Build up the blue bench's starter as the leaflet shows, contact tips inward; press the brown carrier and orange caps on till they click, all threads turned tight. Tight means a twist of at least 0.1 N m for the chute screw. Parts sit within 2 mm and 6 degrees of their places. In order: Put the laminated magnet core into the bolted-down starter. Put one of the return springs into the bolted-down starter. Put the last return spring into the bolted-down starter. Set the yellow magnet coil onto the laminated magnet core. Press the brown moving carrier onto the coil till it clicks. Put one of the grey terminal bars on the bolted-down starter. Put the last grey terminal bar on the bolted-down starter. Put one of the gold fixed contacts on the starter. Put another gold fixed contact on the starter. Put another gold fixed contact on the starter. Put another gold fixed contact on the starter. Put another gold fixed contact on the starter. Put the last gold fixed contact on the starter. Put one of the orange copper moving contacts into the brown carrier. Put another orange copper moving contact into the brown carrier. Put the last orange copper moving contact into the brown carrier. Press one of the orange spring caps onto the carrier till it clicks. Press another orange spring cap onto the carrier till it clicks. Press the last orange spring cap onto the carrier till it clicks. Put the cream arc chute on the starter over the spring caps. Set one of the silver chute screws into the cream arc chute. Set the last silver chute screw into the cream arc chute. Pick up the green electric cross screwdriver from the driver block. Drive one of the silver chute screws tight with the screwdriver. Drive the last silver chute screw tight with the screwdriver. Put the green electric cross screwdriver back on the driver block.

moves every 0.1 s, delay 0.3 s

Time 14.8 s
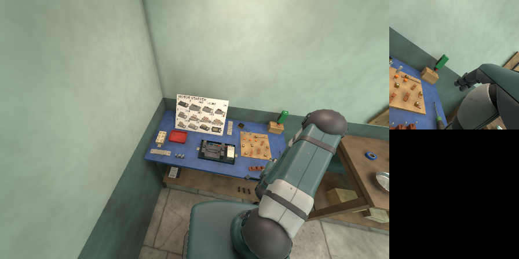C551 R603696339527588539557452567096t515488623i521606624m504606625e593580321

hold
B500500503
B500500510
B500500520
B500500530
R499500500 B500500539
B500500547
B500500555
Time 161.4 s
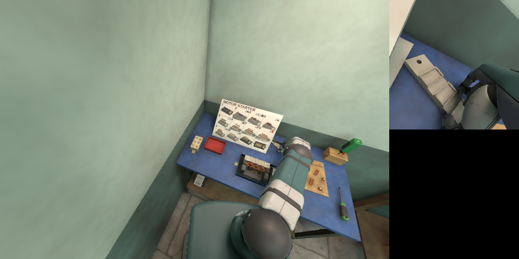C551 R662736396495600505574500568022t517521607i517571607m506544566e602625322

R510498448500508500500
R508499447500508500500
R506499446499508500500
R504500446499508501500
R502500446499508501500
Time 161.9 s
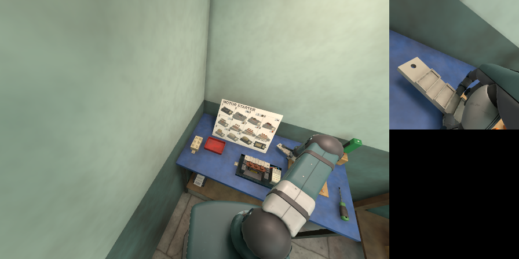C551 R667727373496600506581499559021t516522607i518571608m506545563e609604315

R500500446500508500500
R498500446500508500500
R495500446499508500500
R493500446499508500500
R491500447500509500500
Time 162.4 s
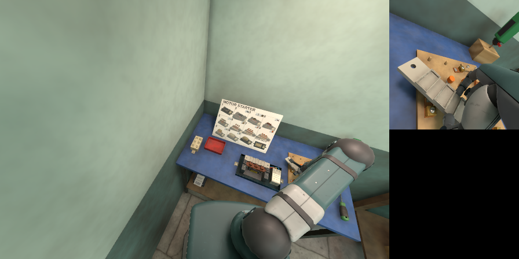C551 R669727344497600507589499546021t516522607i518571608m506545563e615595304

R488501447500509501500
R486501448500509501500
R484504450500509500500
R486519461499507500500
R490532473499504500500
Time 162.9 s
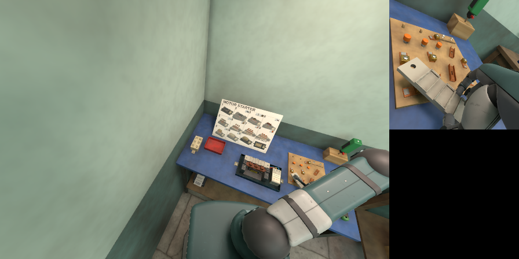C551 R664727316498600507595500531021t516522607i518571608m506545563e620589292

R496526486499502500500
R499513495500501500500
R500506498
R500505499
R500503500
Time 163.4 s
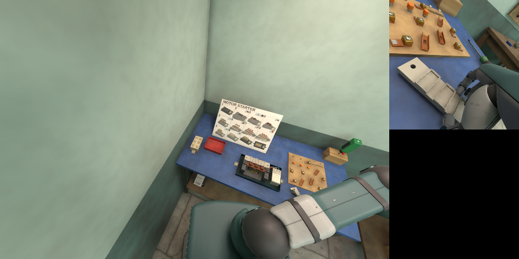C551 R657737298499600507598500520021t516522607i518571608m506545563e625597283

hold
hold
R500501500496494499500t502514495i501487496
R500501500491488498500t502512496i500489497
R500500501490485497500t501510496i500491497
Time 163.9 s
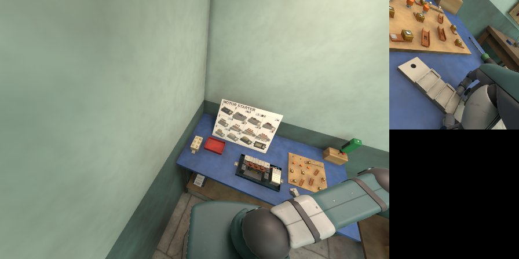C551 R658739298499600507598500520021t516522607i518571608m506545563e626599283

R500500501490485496500t501509497i501492497
R499501501490485496500t501508497i501493498
R499501501491486495500t500507497
R499500501491486495500t500507498i501494499
R499501501491486494500
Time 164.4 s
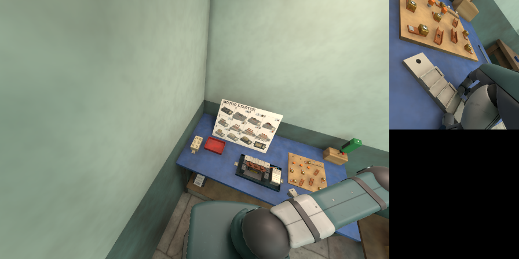C551 R658739297503600493592500539022t518522607i517571608m506545563e625598284

R500501501491486494500t500506498
R499501500491487494500
R499501500494492496500
hold
Rt499506498
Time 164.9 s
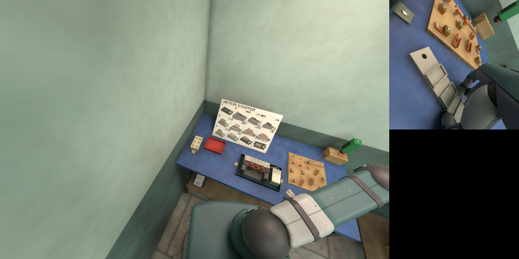C551 R658739297517596479578500562022t518521607i517571608m506545563e625599286

R500501499500500500500i501495499
Rt499504498i500496499
Rt500501500i500498500
Rt501499500i500501500
Rt500496500i500503500
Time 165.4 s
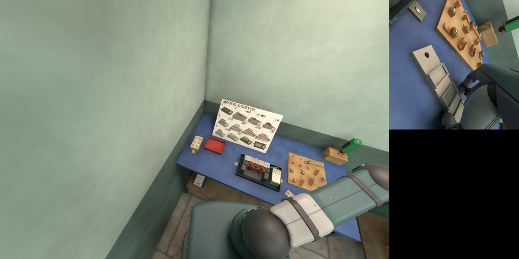C551 R658738297523594476573500568022t518522607i517571608m506545563e625599287

Rt498495500i499505500
Rt498493501i499507500m500499505
R500501500i499507500m500498507
Rt499496501i499506500m500499507
Ri500501500m500500506
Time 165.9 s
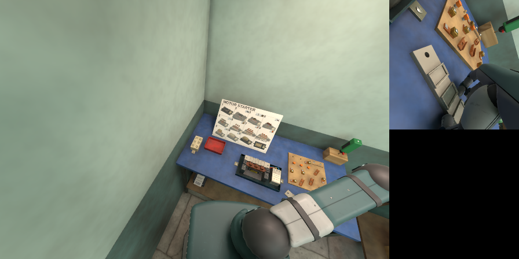C551 R658739297523594476573500568026t517518607i517574607m506545563e625600287

hold
Ri500498500m500500503
hold
hold
R500501500
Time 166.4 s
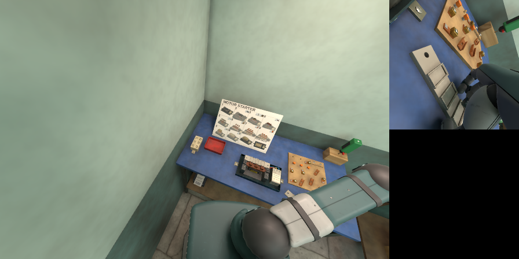C551 R658738297522594476573500568032t515514608i516580607m506543573e625599287

R500500500
R500500499498497498500
R501500499496494496500t501500500
R501501499
R500502500
Rt500501500
hold
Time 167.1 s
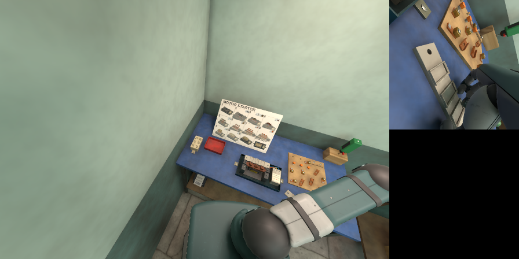C551 R659738297526593473570500571033t516513608i516579607m506543574e625600287

hold
R501502501500500499500t501506499i501495500
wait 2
R500501500t501504500i500495501
Rt501503500
Ri501495501
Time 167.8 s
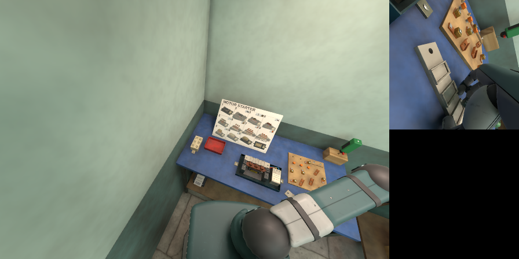C551 R659738297527592473570500572027t516518607i516576607m506543574e625600287

Rt500499500i500499500
Rt500501499i501497499m500501498
Rt500503498i501496498m500500497
Rt500504499m500500497
Rt500505499i501495499m500500497
Rm500500497
Rm500500497
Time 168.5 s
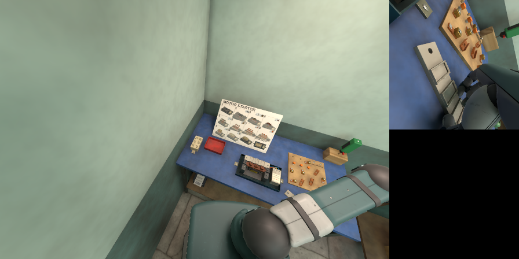C551 R659738297528592474570500572023t517520606i517572607m506544573e625600287

Rm500500497
hold
R500501500501502501500m500500497
R500501500503505503500
R500501500505508505500m500500497
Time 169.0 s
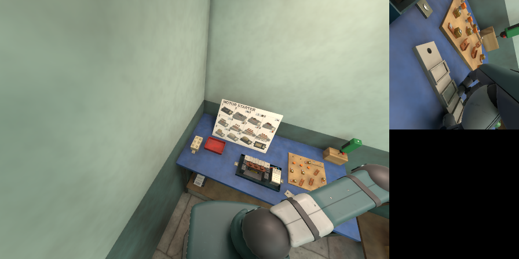C551 R659739297527592474570500572022t516521606i517572607m506544567e625600287

R500501499506509505500
R500500499504507504500
Rm500501499
Rt501504499i500496500
Rt501502499i500498500m500501500
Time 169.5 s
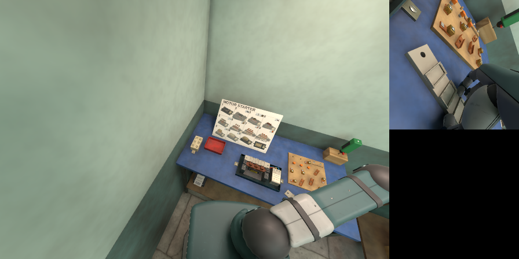C551 R658739297519596478577500564021t516521606i517572607m506544563e625599286

Rm500500502
Rt500501500i500499500m500500501
R501501500t499500500i500499500m500500499
Rt499498500i500502500m500500499
Rt498496500i500504500
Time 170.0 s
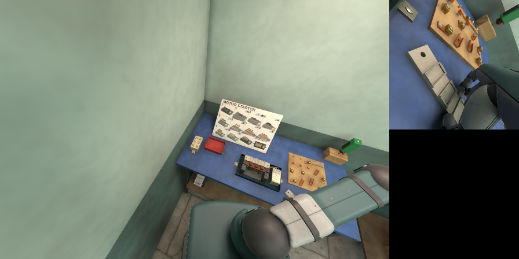C551 R658739297517596478578500562022t517521607i517572607m506544564e625599286

Rt498494500i499506500m500499503
Ri499507501m500500506
Rt501498500i499506501m500499507
Rt502499500i499505501m500500506
Rm500500505
hold
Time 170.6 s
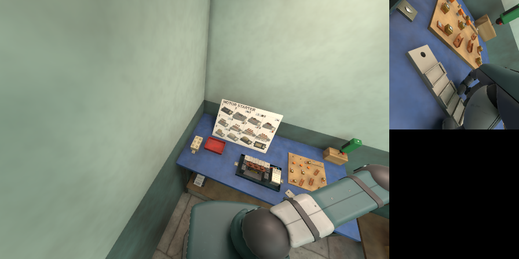C551 R659739297517596478578500562030t514516607i516578607m506544567e625599286

Ri499501501m500500502
hold
Rt501499500m500500501
R500501499i499500501
R500500499
R500499500499498499500t501500500i500499501
R500500500496494497500t500501500
R500501500496494497500
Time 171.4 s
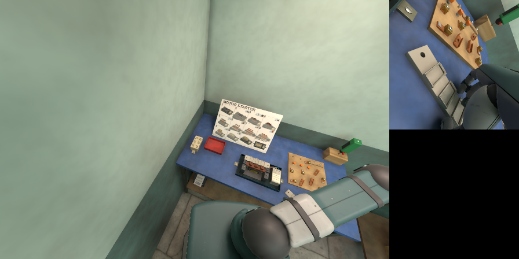C551 R659739297517596479578500562032t516515607i516580607m506544574e625599286

R499502500498497498500i500499499
hold
Ri500499500
Rt500499500i500499500
hold
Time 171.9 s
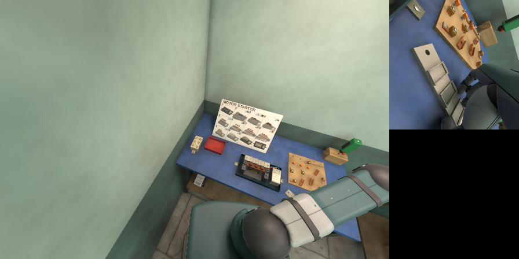C551 R659738297523594476574499568031t516516607i516579608m506544574e625599286

hold
Rt501505499i501495500
hold
Ri501495500
R500501500t500503500i500495500
hold
Rt500498500i500500501
Rt500504499i501495499m500500499
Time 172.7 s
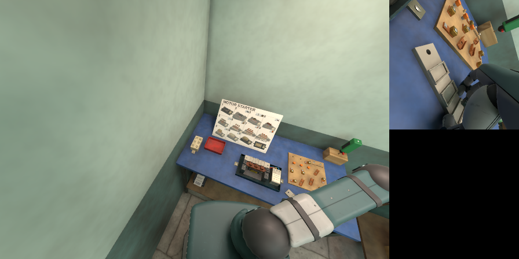C551 R659739297523594476574499568023t517520606i517574607m506544574e625600286

Rt501510497i502490496m500500497
Rt501515496i502486494
Ri502487495m500500497
Ri502487496m500500497
Rt502516495i503485495m500500497
Rm500500497
Ri502485495m500500497
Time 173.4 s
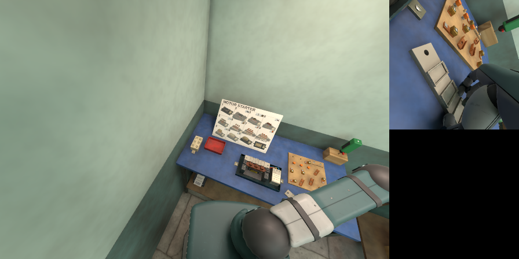C551 R659739297523594476574500568021t516521606i517571606m506544571e625600286

Rm500500497
R500489501
R500467501m500500497
R499451503500499500500t501512496i502489497
R496446506t501509496i501492497m500501498
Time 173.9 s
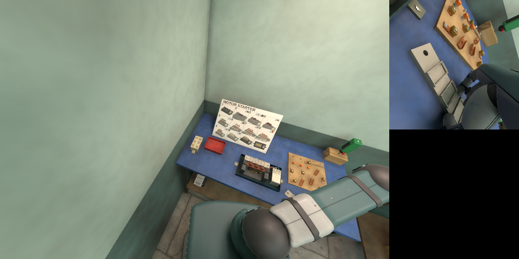C551 R659739297522594476574500568021t516522607i517571607m506544566e625600286

R491451513500497501500t501511496i501490497
R484459523501495501500t501513495i502489496m500501499
R477470531501493501500t501515495i502487496
R471482537501491501500t501516494i502486494
R467492540502490502500
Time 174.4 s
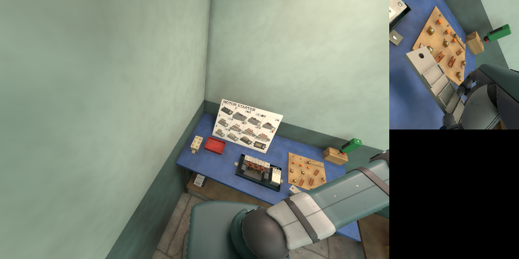C551 R657715300523594477572500570022t517521607i517571607m506545563e617577286

R464497540502490502500t502517494i503484494
R460499538502490502500
R458500536502490502500
R456501534502489502500
R454501532502489502500
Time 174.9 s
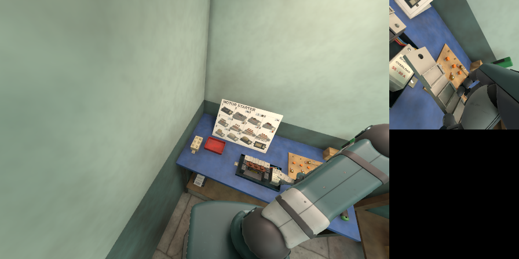C551 R643706317524595482561500579022t517522607i517571607m506545562e605567297

R452501529502489502500
R450500527502489503500
R456511521501490503500
R467529515501493502500
R480532509501496501500
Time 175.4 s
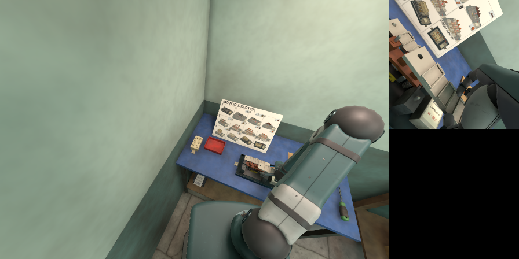C551 R617706336524597491542498591022t517521607i517571607m506545562e594567311

R491517505
hold
hold
hold
hold
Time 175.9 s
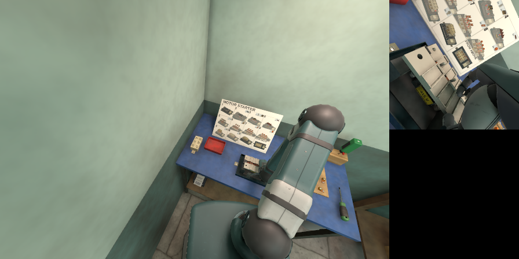C551 R603716343522597494531498595022t517521607i517571607m506545562e589577321

R499503501498501503500
R499506501496501504500
R500506500
R500505500
R500505500500501501500
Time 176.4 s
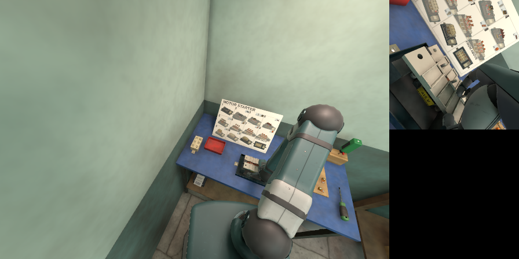C551 R603717343521598493532500595022t517521607i517571608m506545562e589577322

R499504500
R499504500500500500500
R500504500
R500503500
hold
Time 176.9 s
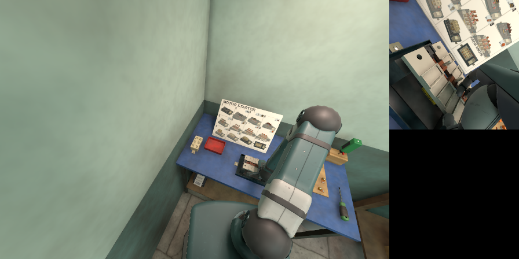C551 R602720343518598491533503594022t517521607i517571608m506545562e589579323

hold
hold
Rt501509497i501492498
Rt500501500i500499500
Rt500498500i500502500
Rt500495500i500504500
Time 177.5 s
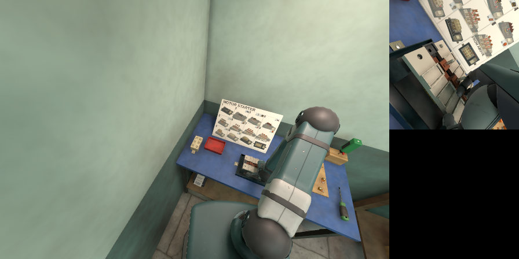C551 R602721343518598491533503594022t517521607i517571608m506545562e590580323

Rt499496500
Ri499503500m500500501
Rt499500500m500499505
Rt500501499m500498507
Rm500497505
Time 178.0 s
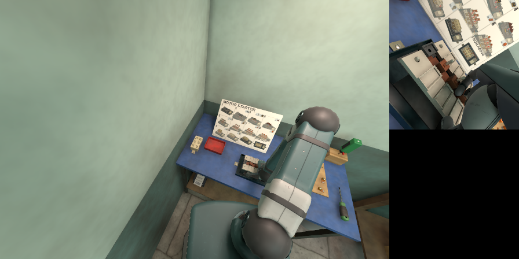C551 R602721343518598491533503594027t517517607i517574608m506545562e590580323

Rm500498505
Rm500500504
Rm500501504
Rm500502504
R501492501m500503504
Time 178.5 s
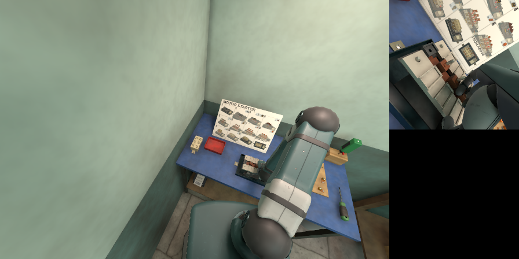C551 R602721343518598491533503594026t516518606i516576608m506541570e590580323

R501479501
R501469501m500503503
R500466500m500501500
R500474500m500500499
R500488500m500499499
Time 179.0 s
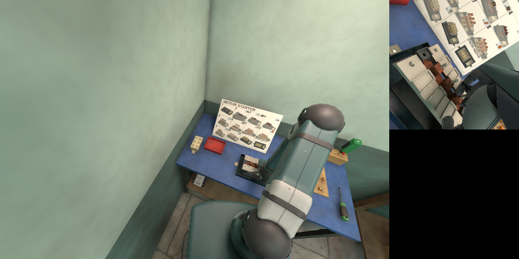C551 R602715343518598491533502595027t516518606i516576608m506544574e588576322

hold
hold
hold
Rt500500501i499501502
Rt501496508i498507510
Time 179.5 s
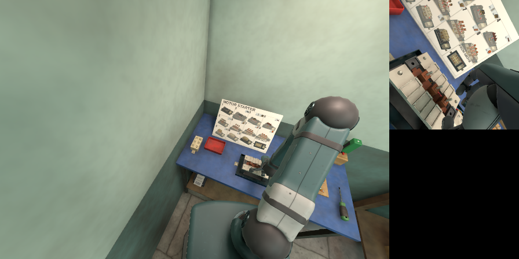C551 R602706343518598491533503594027t516518606i516576608m506544574e585565316

Rt503486515i498518516
Rt500477515i500523513
Rt497475508i501517506
Rt500484502i501508501
Rt499493499i501505499
Rt499498499
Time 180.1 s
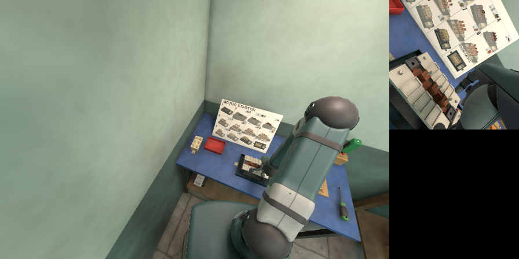C551 R602706343518598491533503594050t518504621i514595624m506544574e585565316

hold
R502499501t499507501i500495501
R515496505500501498500t500518502i500489502
R530492511500501497500i500487501
R541493513500502496500t500513500i500487500
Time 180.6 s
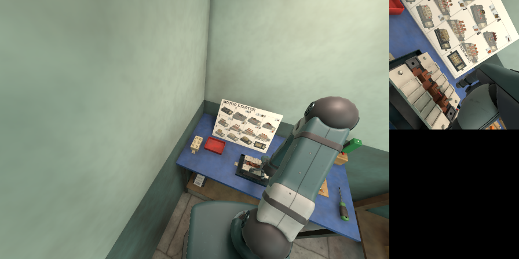C551 R602706343518598491533503594071t515488623i516606624m506544574e585565316

R546497512500502495500t500511500i500489500
R548500510500502495500t500513500i500488500
R548500508500503495500t500513500i500488500
R549500506500503495500t500510500i500488500
R549500504500502495500t500509500i500488500
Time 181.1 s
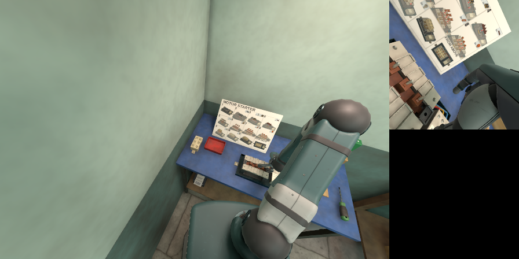C551 R619704349524597490535501594042t515509624i516587625m506544574e590565313

R549502502500502495500t500499500i500497500
R548507500499502495500t501512497i501486497m500500498
R543517498499502495500t500502500i500497500m500500501
R536528497500502496500t501514497i501486497m500500499
R524538498500501497500t499499501i499502501m500500501
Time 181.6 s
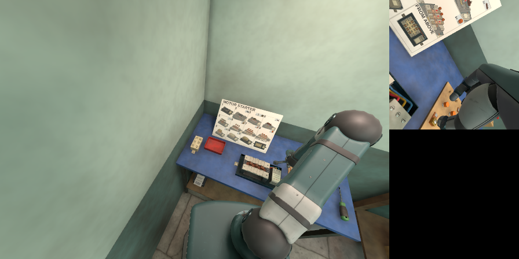C551 R646704352532594488540498592019t515523625i516570626m506544574e599571309

R512543498t500506499i500494499m500500499
R504530499500500499500t499495501i499506501m500500501
R500511500
hold
R499500500
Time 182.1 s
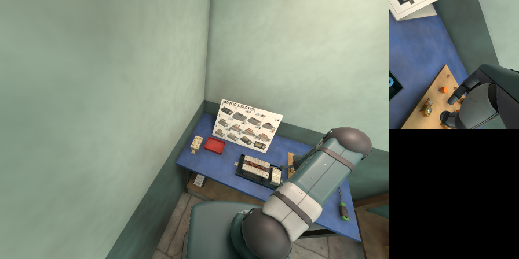C551 R662721351536592486542497591007t516531624i516562625m506544573e609590310

R500501500
R501508500
R501516499
R500518499
R500514500
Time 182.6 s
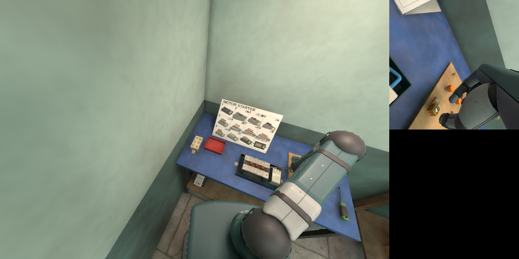C551 R663724351537592486542497591012t515528624i515566625m506544574e610592311

R500508500
hold
hold
Ri499501501
hold
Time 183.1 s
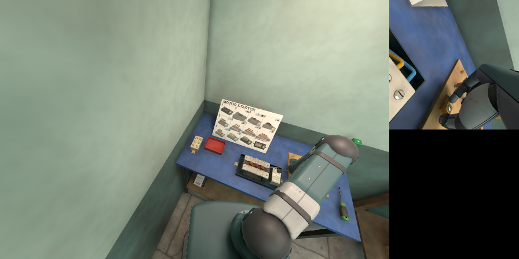C551 R663731351537592486542497591012t515528624i515565625m506544574e611599311

Rt500504501i500497501
R500501500i500495500
Rt500505500i501494500
Rt500506500i501493500
Rt500501500i501493500
Ri501492499
Ri501491499
